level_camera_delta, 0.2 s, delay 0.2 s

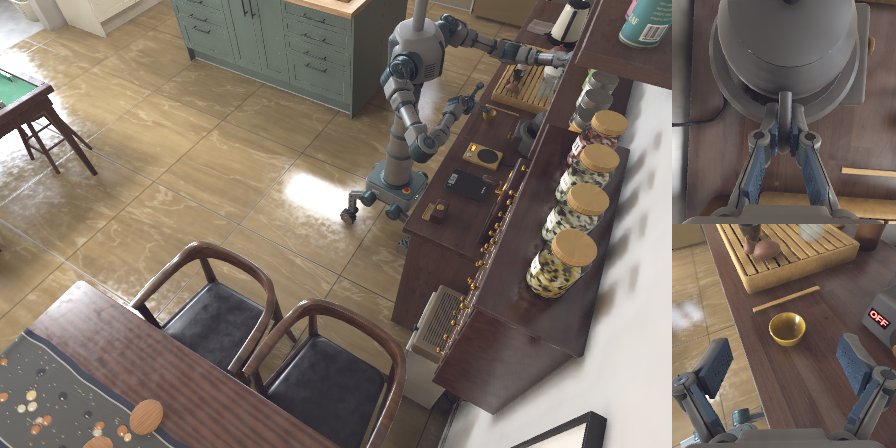R 668 1223 1588, 73 41 55, 60 2 -80, 96. L 960 1204 1506, -22 88 -42, -89 0 46, 8. Base. Camera 2268, -1 81 59, 100 1 0

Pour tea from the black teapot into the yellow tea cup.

R500500500 L500495500500500500492 B500500500
